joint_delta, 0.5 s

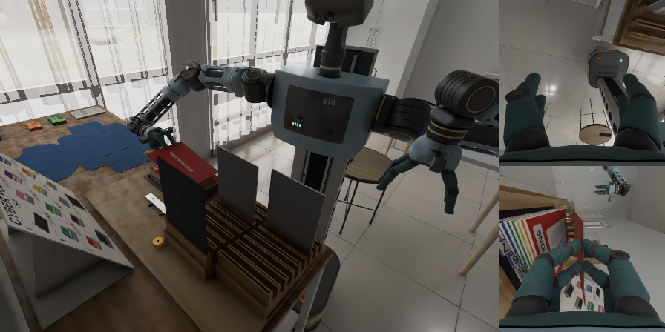R joints 66 93 -111 69 6 106 48, 304 -443 113, 19 98 -1, 1 1 100, 0, tips 18 -5 130, 19 6 131, -19 6 131, -19 -5 130. L joints 128 91 -95 141 -63 111 -36, 273 298 234, 0 0 -100, 0 -100 0, 112, tips 19 66 131, 19 -66 131, -19 -66 131, -19 66 131. Torso joints 633. Base. Camera 854 209 576, -72 -42 -55, -53 85 5

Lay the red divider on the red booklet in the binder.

R476471482471506496462500t500521487i500465474m500465473r500531476 B500500500
